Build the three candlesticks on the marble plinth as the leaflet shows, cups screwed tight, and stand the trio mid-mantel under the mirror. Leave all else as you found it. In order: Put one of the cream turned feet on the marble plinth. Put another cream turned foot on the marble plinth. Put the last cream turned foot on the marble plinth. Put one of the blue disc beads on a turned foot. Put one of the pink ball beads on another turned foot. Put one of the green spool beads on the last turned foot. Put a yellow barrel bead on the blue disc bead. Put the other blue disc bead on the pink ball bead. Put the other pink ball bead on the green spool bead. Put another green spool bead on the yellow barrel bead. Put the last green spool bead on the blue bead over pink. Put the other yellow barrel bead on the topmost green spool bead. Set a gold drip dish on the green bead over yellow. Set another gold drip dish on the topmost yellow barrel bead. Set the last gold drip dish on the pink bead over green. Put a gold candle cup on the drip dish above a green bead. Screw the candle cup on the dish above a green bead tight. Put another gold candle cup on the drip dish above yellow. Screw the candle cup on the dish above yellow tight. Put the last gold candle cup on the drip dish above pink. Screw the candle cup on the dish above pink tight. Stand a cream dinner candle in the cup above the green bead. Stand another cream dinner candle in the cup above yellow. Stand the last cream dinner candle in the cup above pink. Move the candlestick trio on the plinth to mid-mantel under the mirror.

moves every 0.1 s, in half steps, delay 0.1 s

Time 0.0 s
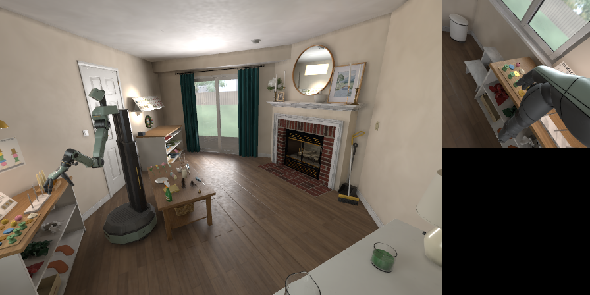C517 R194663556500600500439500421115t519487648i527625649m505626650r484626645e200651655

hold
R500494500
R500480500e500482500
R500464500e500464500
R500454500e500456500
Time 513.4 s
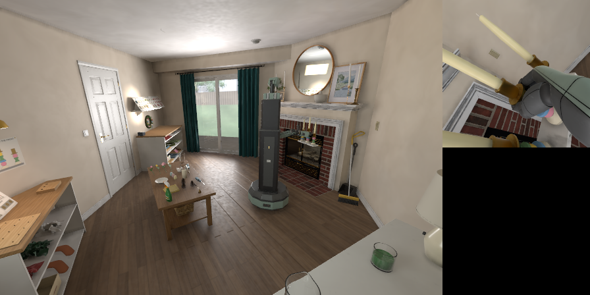C517 R802653885571509570567522429000t518552646i529568649m508566647r486552567e657660885

B510500500
B510500500
B510500500
B510500500
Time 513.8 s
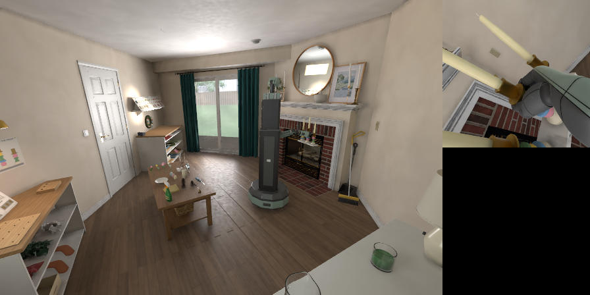C517 R803653890571509570567522429000t518552646i529568649m508566647r486552567e658660889

B509500500
B508500500
B507500500
B506500500
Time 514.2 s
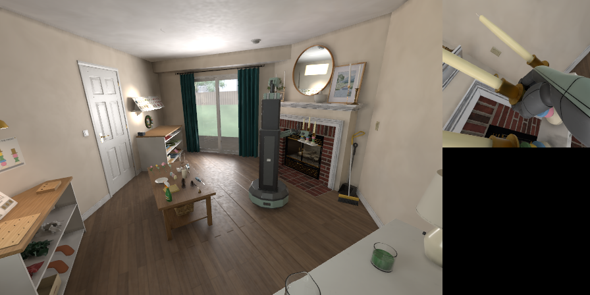C517 R804653893571509570567522429000t518552646i529568649m508566647r486552567e659660893

B504500500
B503500500
hold
hold
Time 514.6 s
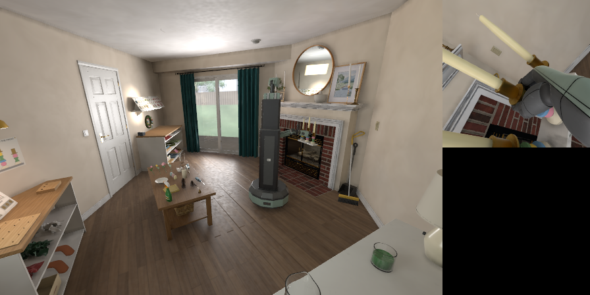C517 R805653895571509570567522429000t518552646i529568649m508566647r486552567e660660895

B501500500
B503500500
B505500500
B507500500
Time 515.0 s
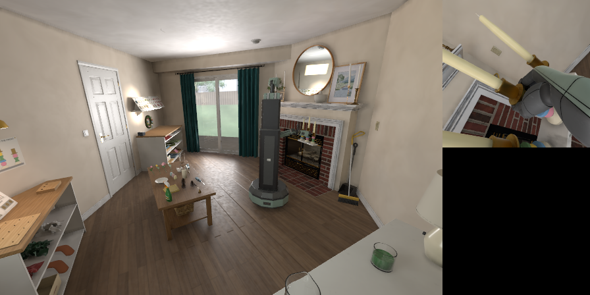C517 R805653896571509570567522429000t518552646i529568649m508566647r486552567e660660896

B508500500
B508500500
B509500500
B510500500
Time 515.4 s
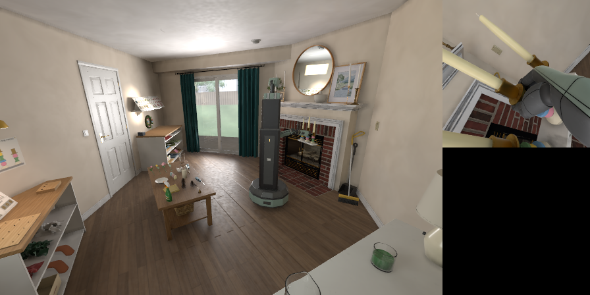C517 R806653899571509570567522429000t518552646i529568649m508566647r486552567e661660899

B510500500
B510500500
B510500500
B509500500
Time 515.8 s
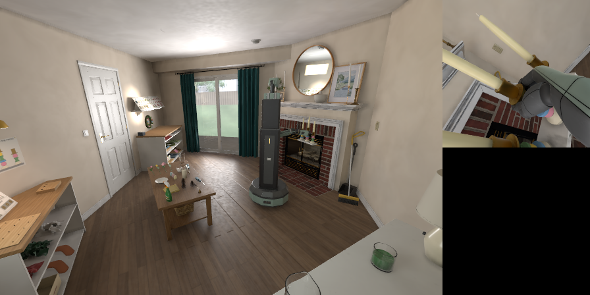C517 R808653903571509570567522429000t518552646i529568649m508566647r486552567e662660903

B509500500
B508500500
B507500500
B506500500
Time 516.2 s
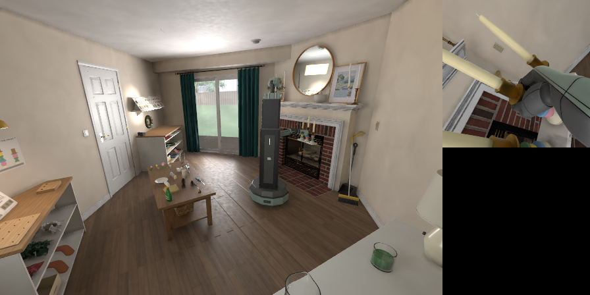C517 R809653907571509570567522429000t518552646i529568649m508566647r486552567e664660907

B505500500
hold
hold
B501500500
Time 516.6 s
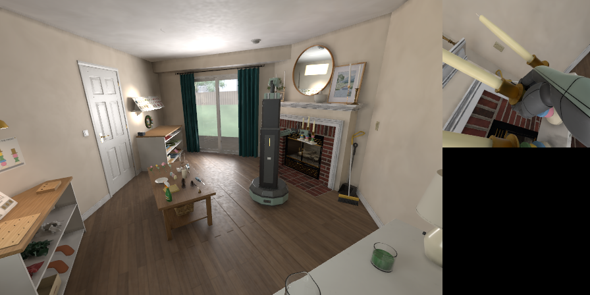C517 R809653909571509570567522429000t518552646i529568649m508566647r486552567e664660909

hold
B502500500
B503500500
B504500500
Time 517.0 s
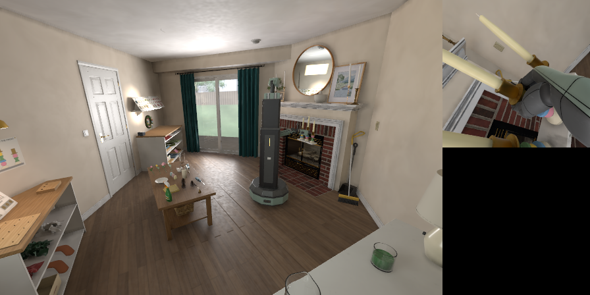C517 R809653909571509570567522429000t518552646i529568649m508566647r486552567e664660909

B505500500
B506500500
B507500500
B508500500
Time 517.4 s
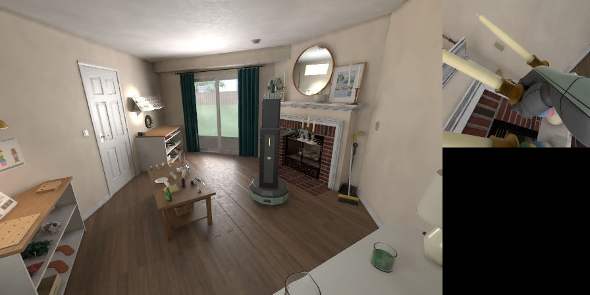C517 R810653911571509570567522429000t518552646i529568649m508566647r486552567e665660911

B509500500
B509500500
B510500500
B511500500
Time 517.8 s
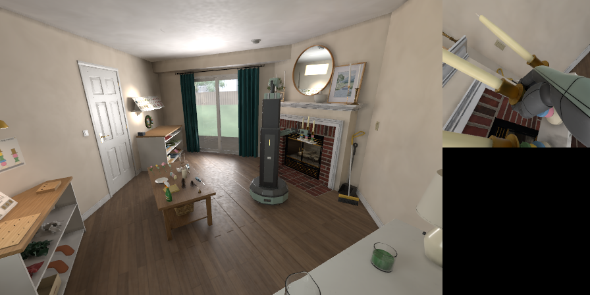C517 R811653915571509570567522429000t518552646i529568649m508566647r486552567e666660915

B512500500
B513500500
B513500500
B513500500
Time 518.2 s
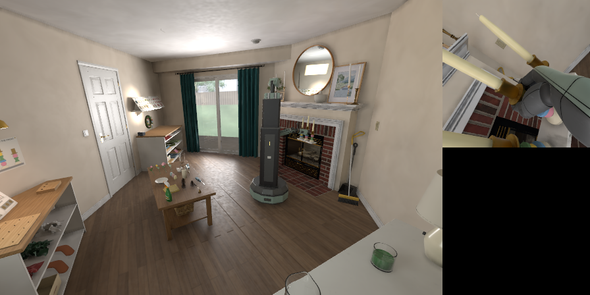C517 R813653920571509570567522429000t518552646i529568649m508566647r486552567e668660920

B514500500
B515500500
B516500500
B516500500
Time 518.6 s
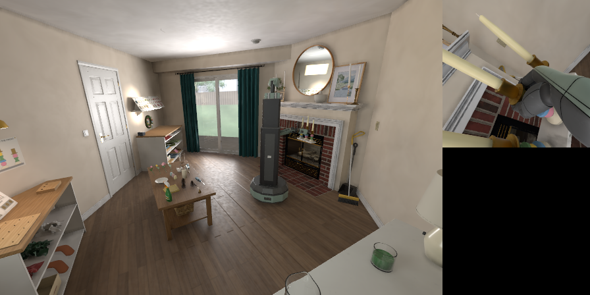C517 R814653926571509570567522429000t518552646i529568649m508566647r486552567e669660926

B516500500
B516500500
B517500500
B517500500
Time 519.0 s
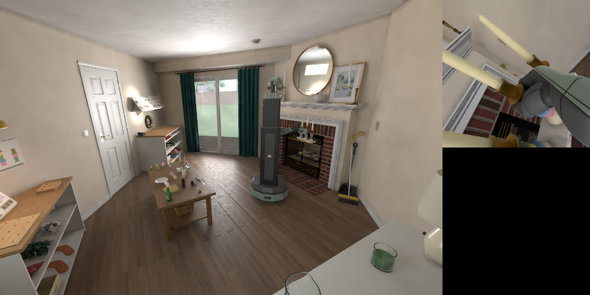C517 R817653933571509570567522429000t518552646i529568649m508566647r486552567e671660932

B517500500
B518500500
B518500500
B517500500
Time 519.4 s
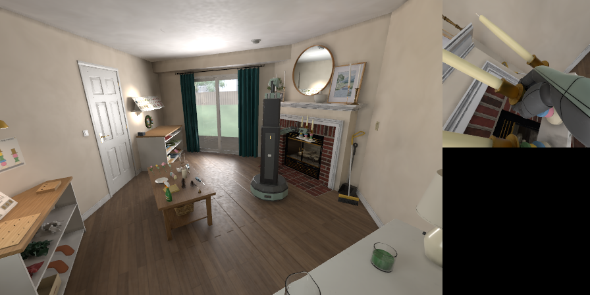C517 R819653940571509570567522429000t518552646i529568649m508566647r486552567e674660940

B517500500
B517500500
B517500500
B517500500
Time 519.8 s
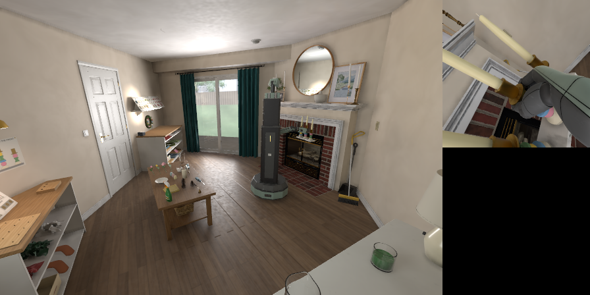C517 R821653947571509570567522429000t518552646i529568649m508566647r486552567e676660947

B517500500
B516500500
B516500500
B516500500
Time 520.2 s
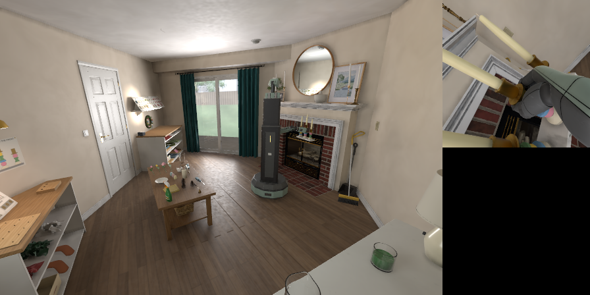C517 R823653955571509570567522429000t518552646i529568649m508566647r486552567e678660954

B515500500
B514500500
B514500500
B514500500
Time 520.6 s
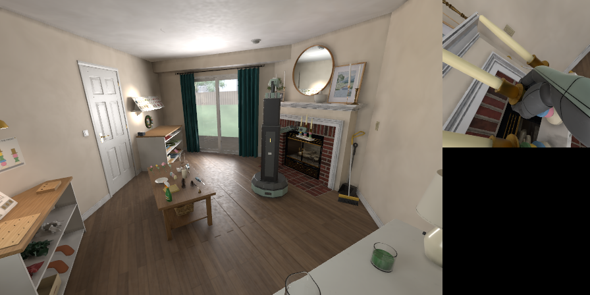C517 R825653961571509570567522429000t518552646i529568649m508566647r486552567e680660961

B513500500
B512500500
B511500500
B510500500
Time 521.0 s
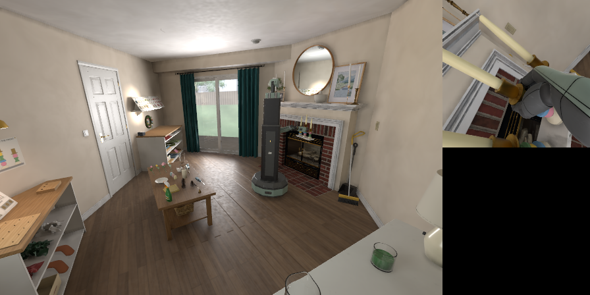C517 R827653966571509570567522429000t518552646i529568649m508566647r486552567e682660966

B510500500
B509500500
B508500500
B507500500
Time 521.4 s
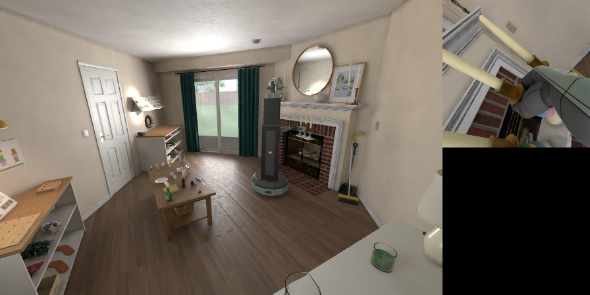C517 R828653970571509570567522429000t518552646i529568649m508566647r486552567e683660970

B506500500
B505500500
B505500500
hold
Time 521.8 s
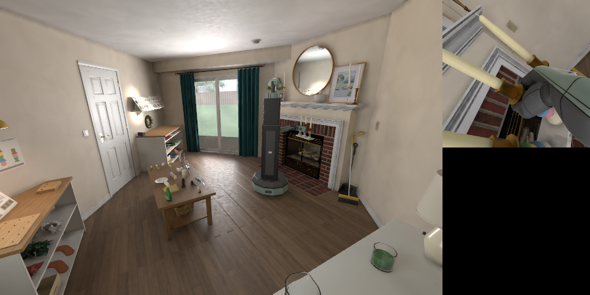C517 R829653973571509570567522429000t518552646i529568649m508566647r486552567e684660973

B502500500
hold
hold
hold
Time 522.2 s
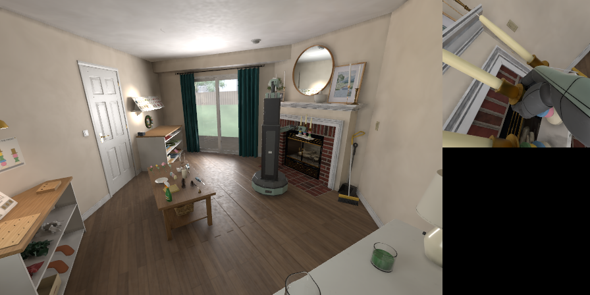C517 R829653974571509570567522429000t518552646i529568649m508566647r486552567e684660974

hold
R497486505
R496476514
R495462525
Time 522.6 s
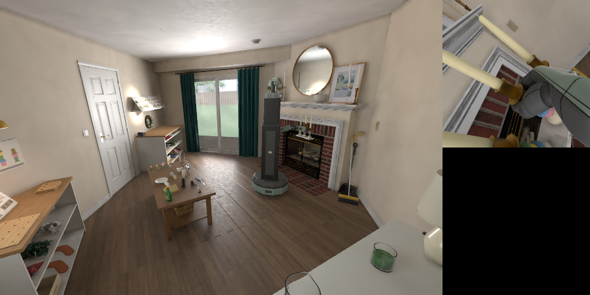C517 R829652975571509570567522429000t518552646i529568649m508566647r486552567e684660974

R497450537497498503500
R498434552
R499422562497498500500
R498416568497496500500
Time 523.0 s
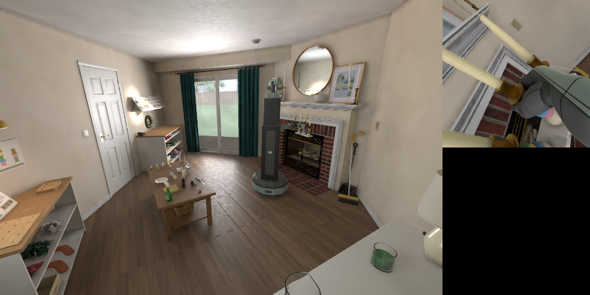C517 R830642985570510570567523430000t519552646i529568649m508566648r486552567e685660973

R498414568
R498412568497496500500
R498412571497496500500
R498412571497496500500
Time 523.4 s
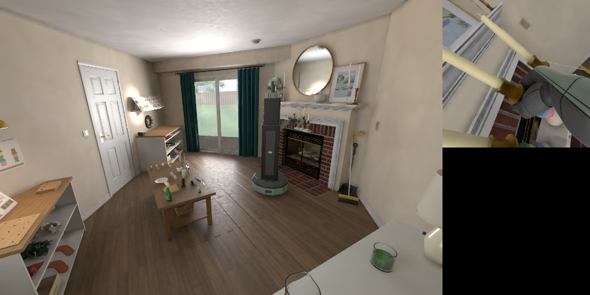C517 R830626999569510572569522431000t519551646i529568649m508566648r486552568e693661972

R497414569497496500500
R497412569
R497412569496496501500
R497412566
